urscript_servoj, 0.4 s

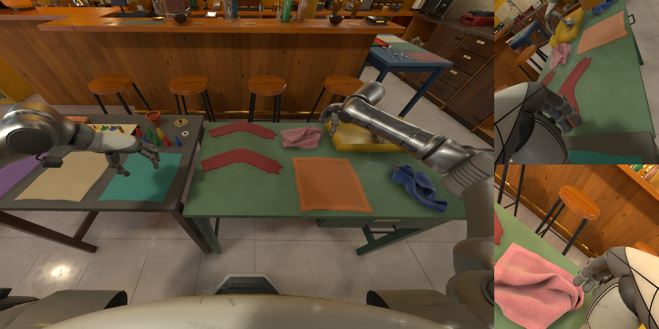R joints 50 60 -48 92 53 -61 40, 755 -366 940, 0 0 -100, 100 5 0, 84, tips 10 1 134, 25 100 135, 7 101 135, -11 102 131. L joints 8 87 -4 135 99 -58 -15, 460 344 1000, 0 0 -100, -50 87 0, 69, tips 12 -8 134, 25 -94 135, 7 -93 135, -11 -94 131. Torso joints 720. Base. Head 0 50. Camera 130 5 1415, 64 0 -77, 0 -100 0
servoj([0.8711, 1.0460, -0.8445, 1.6090, 0.9188, -1.0643, 0.7011]) # right
rq_move(50) # right
set_thumb([0.010, 0.001, 0.134]) # right
set_index([0.025, 0.100, 0.135]) # right
set_middle([0.007, 0.101, 0.135]) # right
set_ring([-0.011, 0.102, 0.131]) # right
servoj([0.1383, 1.5184, -0.0767, 2.3503, 1.7278, -1.0154, -0.2670]) # left
rq_move(85) # left
set_thumb([0.012, -0.008, 0.134]) # left
set_index([0.025, -0.094, 0.135]) # left
set_middle([0.007, -0.093, 0.135]) # left
set_ring([-0.011, -0.094, 0.131]) # left
set_torso([0.720])
set_base([0.000, 0.000, 0.0000])
set_head([-0.0013, 0.8715])

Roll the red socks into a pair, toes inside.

servoj([0.8683, 1.0467, -0.8429, 1.5963, 0.9284, -1.0538, 0.6891]) # right
set_thumb([0.011, 0.001, 0.134]) # right
set_middle([0.007, 0.100, 0.135]) # right
servoj([0.1620, 1.5131, -0.0949, 2.3568, 1.7149, -1.0233, -0.2479]) # left
set_thumb([0.011, -0.008, 0.134]) # left
set_ring([-0.011, -0.095, 0.131]) # left
set_base([-0.004, 0.019, 0.0000])
